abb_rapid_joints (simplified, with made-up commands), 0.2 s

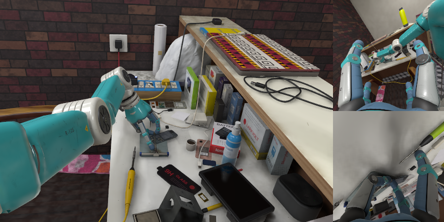R joints 61 25 6 27 -16 -88 88, 591 -535 12, -8 -54 -84, -10 -83 54, 0, tips 0 -1 119, 75 0 122, 0 12 124, -79 0 121. L joints 37 45 -15 136 -82 46 -86, 338 61 346, 8 -99 -7, -95 -10 31, 126, tips 0 73 123, 73 0 123, 0 -73 123, -73 0 123. Torso joints 382. Camera -131 -443 528, 85 -16 -51, -14 -99 7
T_ROB_R: MoveAbsJ [60.7,25.5,5.7,27.0,-16.3,-87.6,88.2], v10, fine, tool0;
T_ROB_R: g_MoveTo 0.3;
T_ROB_R: Set_thumb [0.0,-1.3,118.7];
T_ROB_R: Set_index [75.1,0.0,121.8];
T_ROB_R: Set_middle [0.0,12.3,123.9];
T_ROB_R: Set_ring [-79.3,0.0,120.6];
T_ROB_L: MoveAbsJ [37.0,45.3,-15.0,136.2,-81.6,45.9,-85.9], v10, fine, tool0;
T_ROB_L: g_MoveTo 126.1;
T_ROB_L: Set_thumb [0.0,72.7,123.1];
T_ROB_L: Set_index [72.8,0.0,123.1];
T_ROB_L: Set_middle [0.0,-72.8,123.1];
T_ROB_L: Set_ring [-72.8,0.0,123.1];
Set_torso [381.6];

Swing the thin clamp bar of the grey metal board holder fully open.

T_ROB_R: MoveAbsJ [61.5,24.3,3.3,23.8,-18.9,-85.8,91.2], v80, fine, tool0;
T_ROB_R: g_MoveTo 0.0;
T_ROB_R: Set_thumb [0.0,13.3,108.9];
T_ROB_R: Set_index [75.2,0.0,121.7];
T_ROB_R: Set_middle [0.0,-27.7,84.5];
T_ROB_R: Set_ring [-79.1,0.0,120.7];
T_ROB_L: MoveAbsJ [37.2,45.3,-15.1,136.1,-81.6,46.0,-85.9], v10, fine, tool0;
